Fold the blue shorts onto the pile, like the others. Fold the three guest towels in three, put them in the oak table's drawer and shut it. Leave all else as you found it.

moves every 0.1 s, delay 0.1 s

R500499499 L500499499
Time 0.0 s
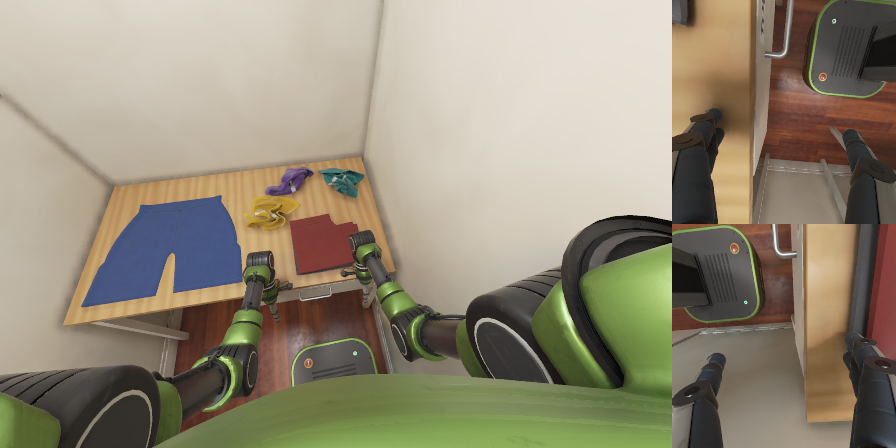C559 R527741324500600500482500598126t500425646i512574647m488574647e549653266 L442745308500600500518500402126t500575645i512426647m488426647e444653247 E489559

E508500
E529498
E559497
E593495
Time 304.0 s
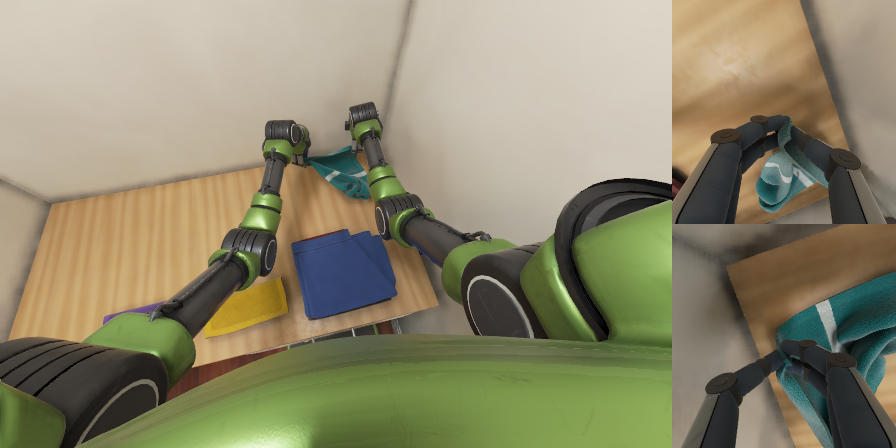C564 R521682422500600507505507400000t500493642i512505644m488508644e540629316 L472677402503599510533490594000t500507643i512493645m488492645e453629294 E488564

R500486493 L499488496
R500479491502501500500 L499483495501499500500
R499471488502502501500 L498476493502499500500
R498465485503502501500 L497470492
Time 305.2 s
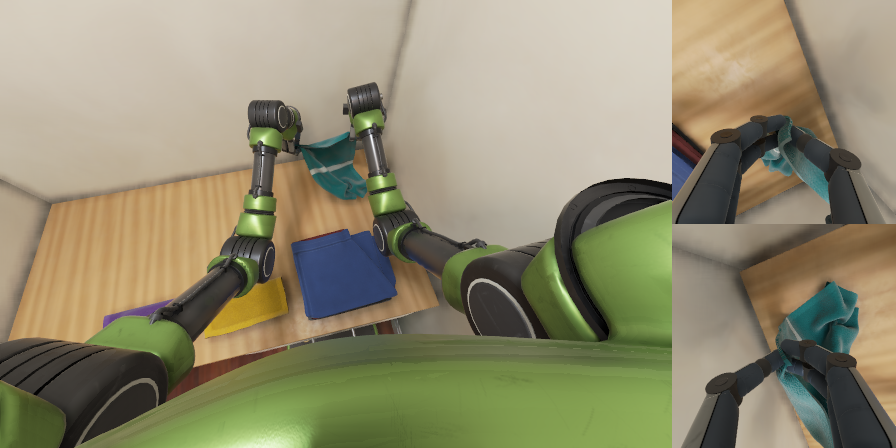C564 R518652411498599516500516401000t500493642i512505644m488508644e539635308 L467652396502599516532484593000t500507643i512493645m488492645e451632291 E488564

R488460487503501501500 L488463489503499500500
R487459487503500501500 L487462489503498501500
R486458486503500501500 L485461488503498501500
R484458486503499501500 L484460488503498501500
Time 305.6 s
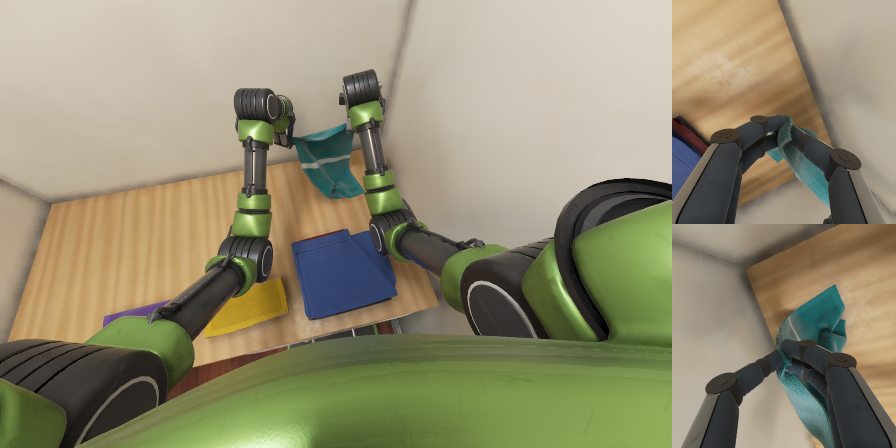C564 R514639407497598520499520402000t500493642i512505644m488508644e537634308 L463640393501598519531481593000t500507643i512493645m488492645e450632291 E488564

R482457486503499501500 L482459488503498501500
R481457486503499501500 L480459488503498500500
R480457486503499501500 L478459487503498500500
R478459485503499501500 L478459487503498500500
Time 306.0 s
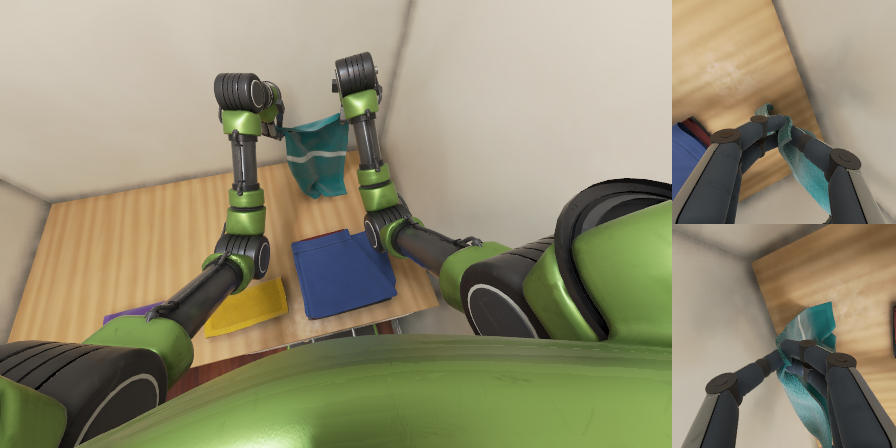C564 R509628404496597523500523403000t500493642i512505644m488508644e534632310 L458629390500597522529478593000t500507643i512493645m488492645e449631292 E488564

R477460485503499501500 L476460486503498501500
R476461485503499501500 L476462486503498501500
R475464486503500501500 L475464486503498501500
R474466486503499502500 L474467486503497501500
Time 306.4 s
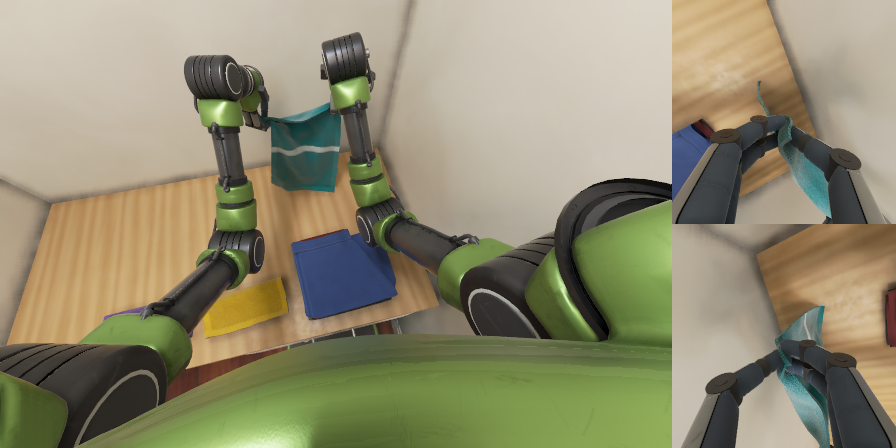C564 R501614399494596526500527404000t500493642i512505644m488508644e528628313 L450615386499596526527475593000t500507643i512493645m488492645e445628295 E488564

R474471486 L473470486503497501500
R473473486503499502500 L472474486503498500500
R472477486503499501500 L472477487503498500500
R472480486 L472481487502498500500
